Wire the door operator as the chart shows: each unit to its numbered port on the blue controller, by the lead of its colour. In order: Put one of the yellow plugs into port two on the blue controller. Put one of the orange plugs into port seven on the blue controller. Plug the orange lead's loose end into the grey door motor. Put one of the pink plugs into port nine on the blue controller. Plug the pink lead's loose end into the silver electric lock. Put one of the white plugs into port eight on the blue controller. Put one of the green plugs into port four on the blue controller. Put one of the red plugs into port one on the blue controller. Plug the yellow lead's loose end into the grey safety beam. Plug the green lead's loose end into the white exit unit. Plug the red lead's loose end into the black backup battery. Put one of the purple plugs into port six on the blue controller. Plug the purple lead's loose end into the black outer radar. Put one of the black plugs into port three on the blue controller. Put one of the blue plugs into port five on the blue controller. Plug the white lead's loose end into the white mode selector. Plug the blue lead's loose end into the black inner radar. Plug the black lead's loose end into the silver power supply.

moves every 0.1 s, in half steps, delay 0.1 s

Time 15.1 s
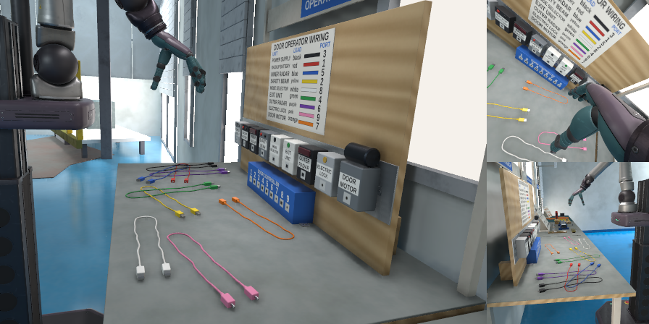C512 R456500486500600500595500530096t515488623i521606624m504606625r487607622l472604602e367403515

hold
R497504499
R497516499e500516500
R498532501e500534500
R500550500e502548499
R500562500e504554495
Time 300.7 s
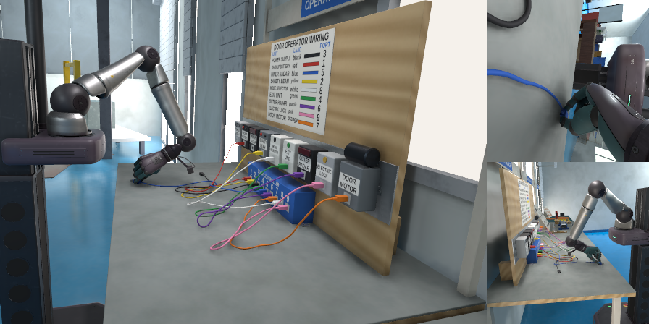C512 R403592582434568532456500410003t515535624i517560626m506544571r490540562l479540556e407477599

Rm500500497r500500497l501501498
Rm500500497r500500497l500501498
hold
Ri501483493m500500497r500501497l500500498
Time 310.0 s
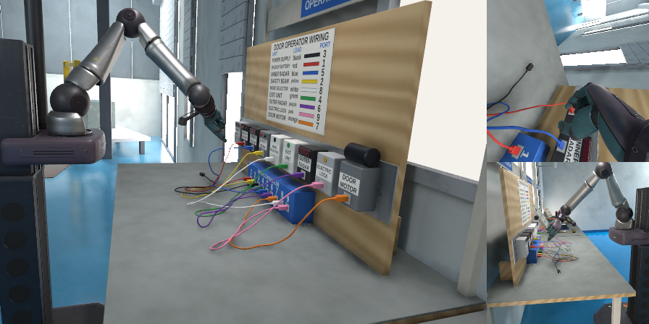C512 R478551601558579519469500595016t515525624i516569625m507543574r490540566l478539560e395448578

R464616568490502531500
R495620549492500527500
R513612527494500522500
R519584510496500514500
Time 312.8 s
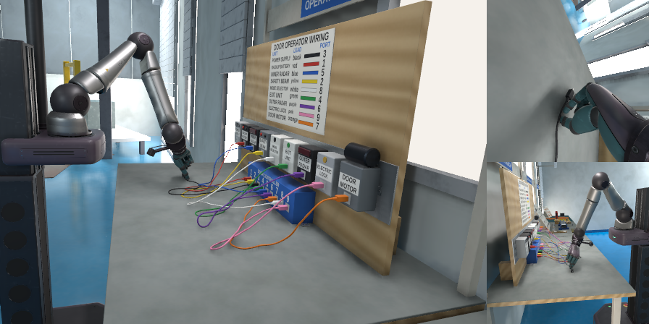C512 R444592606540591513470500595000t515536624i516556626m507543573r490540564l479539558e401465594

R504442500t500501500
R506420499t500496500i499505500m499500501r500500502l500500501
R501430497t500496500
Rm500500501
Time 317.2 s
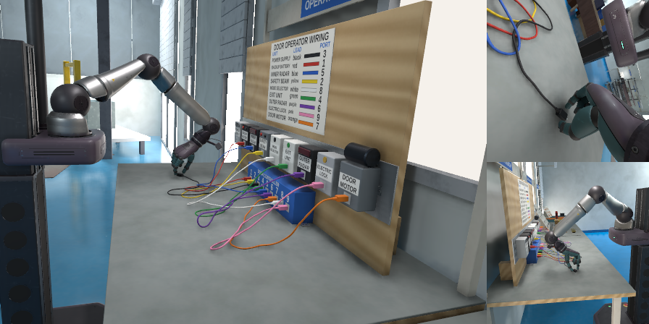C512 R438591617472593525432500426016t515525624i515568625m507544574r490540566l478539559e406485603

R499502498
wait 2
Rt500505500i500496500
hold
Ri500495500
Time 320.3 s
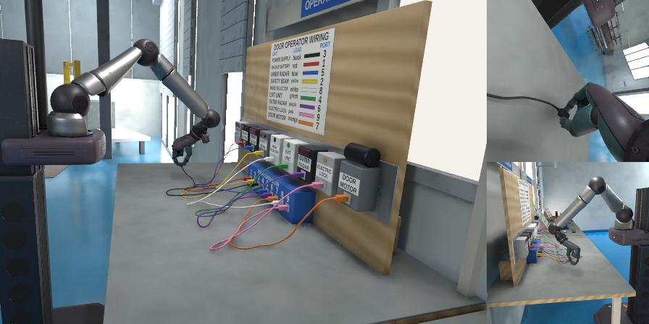C512 R439579618496593537400500490004t515533624i516559625m507545563r490543556l478542551e406469594

R503478501500572500500
R503492501502572499500e481468486
R503506501502572499500
R501518502500572500500
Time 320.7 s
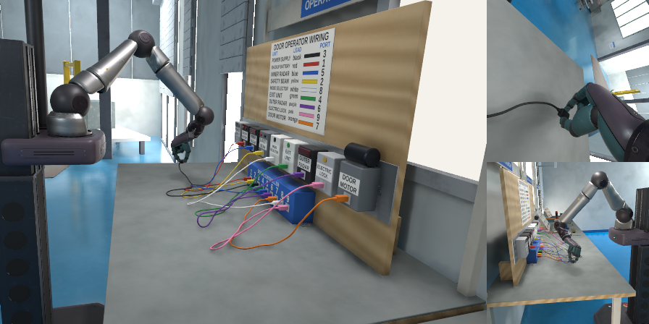C512 R440578618512593535405500532004t515533624i516559625m507545563r490543556l478542551e403463591

R501522502500572500500
R498524501500570500500
R496524502502568499500
R496522502502566499500
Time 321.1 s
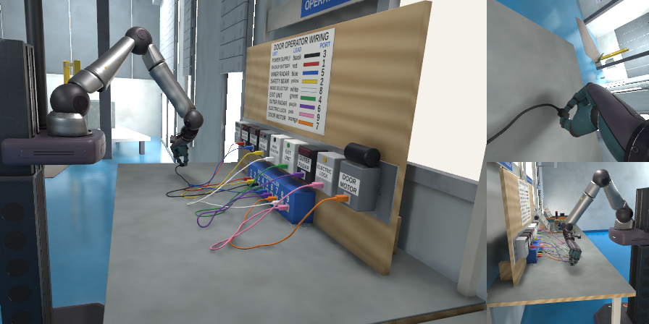C512 R441582619525593528426500567004t515533624i516559625m507545563r490543556l478542551e401461590

R498522501500564500500
R497522499500562500500
R498520501499562498500
R497520499499560498500e472498515
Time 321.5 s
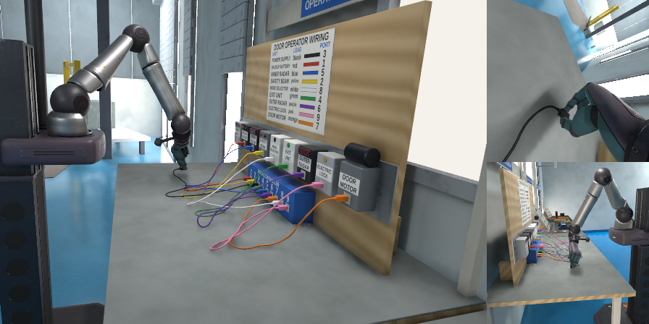C512 R441586619533593517455500589004t515533624i516559625m507545563r490543556l478542551e398460590

R498520501499558498500e470504521
R498526501500552500500e474512528
R498528501502544499500
R497522499502530499500
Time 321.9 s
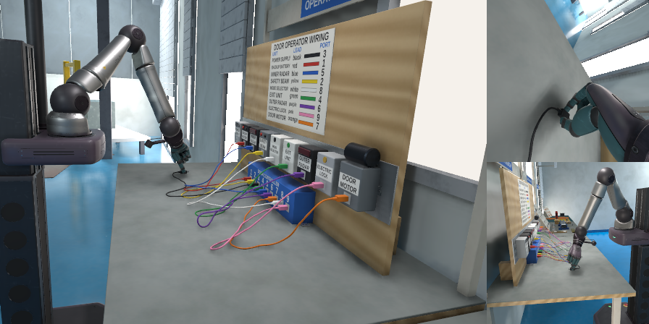C512 R441590619536593506484500599004t515533624i516559625m507545563r490543556l478542551e394461594

hold
hold
hold
hold
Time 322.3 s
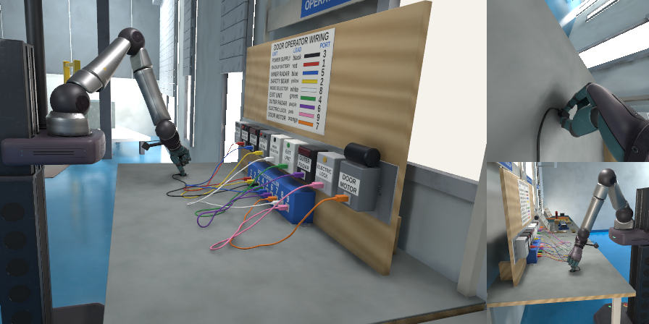C512 R441592619537593504491500600004t514533624i516559625m507545563r490543556l478542551e393462596

Rt503513496i502488496
Rt501504499i501496499
Rt500499500i500501500
Rt500497500i500503500
Rt500495500i499505500
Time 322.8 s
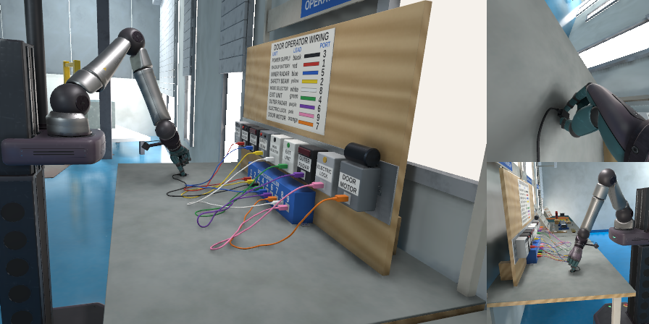C512 R441592619537593504491500600007t514531624i516561625m507545563r490543556l478542551e393462596

Rt501493500i499508500m500499505r500498504l500498504
Rt500495500m500499504r500499503l500499503
Rm499499507r500498507l501498506
R501496497i500501500m499500504r500499504l501500503
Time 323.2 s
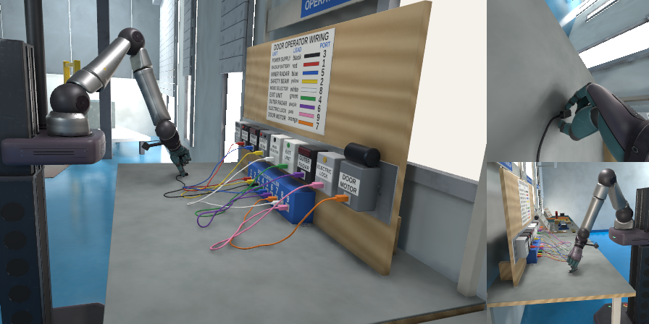C512 R441592619537593504491500600016t514525624i515568625m507544568r490542560l478540555e393462596

R501478497m500501504r500500504l500500503
R501454497t501500500m500500502r500500502l500500502
R501422497m500500502r500500502
R501404497m500500502
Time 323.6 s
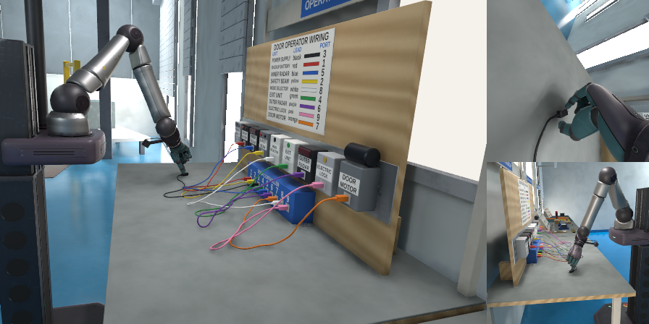C512 R441586619537593504491500600017t515525624i515569625m506544572r490541564l478540558e391457592

R501422497m500500502r500500501l501500501
R501454497m500500502r500499501
hold
hold
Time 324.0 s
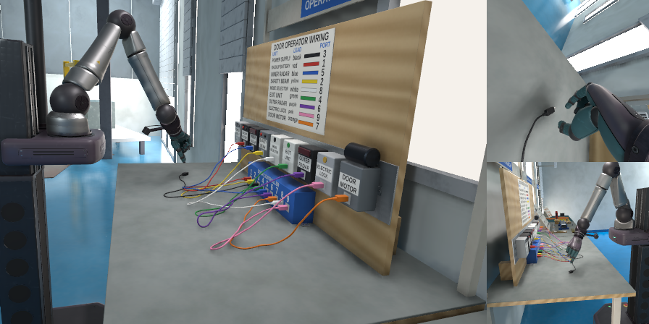C512 R441576619537593504491500600017t515525624i515569625m506543574r490540566l479539559e388449584

hold
hold
R485496490500490496500
R472492483501478493500
R468492479502464487500
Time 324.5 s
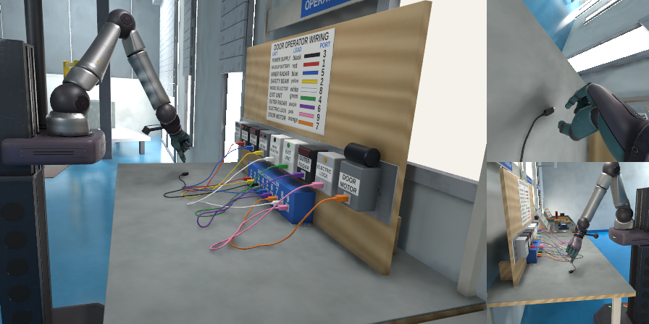C512 R440576618539592505486500599017t515525624i515569625m506543574r490540566l479539559e387448583

R473494481505454484500e504502500
R480496481505446481500e514508504
R483496482508442482500e522512506
R488494482510440481500
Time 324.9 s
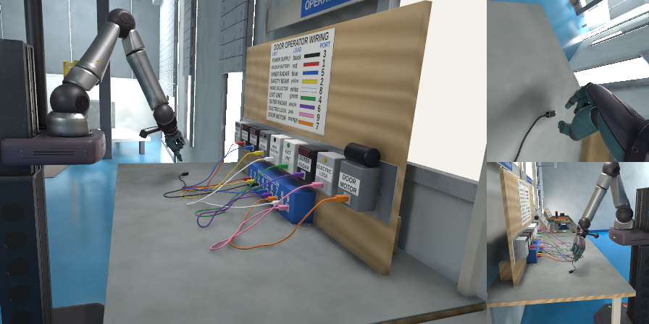C512 R436575616544587520458500591017t515525624i515569625m506543574r490540566l479539559e389449583

R491494480511440483500
R502498483514440483500
R510500485515442485500
R517504489516442487500
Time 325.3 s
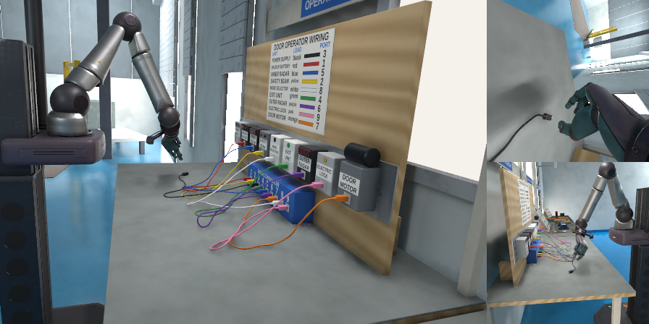C512 R436574614542581541430500571017t515525624i515569625m506543574r490540566l479539559e396452583

R518504490517442489500
R518508492518444490500
R518510492518446490500
R518516495517450493500
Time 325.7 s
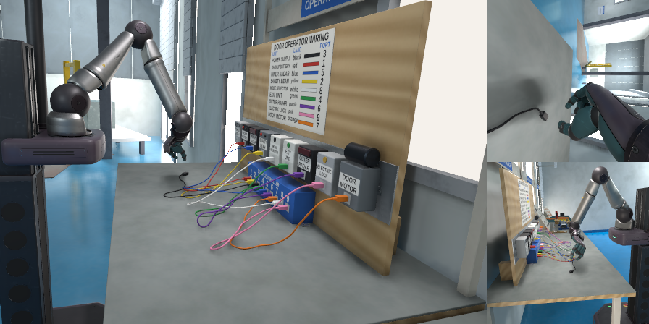C512 R439575614531573560411500545017t515525624i515569625m506543574r490540566l479539559e406459584

R515520494515456494500
R509518495510470497500
hold
hold
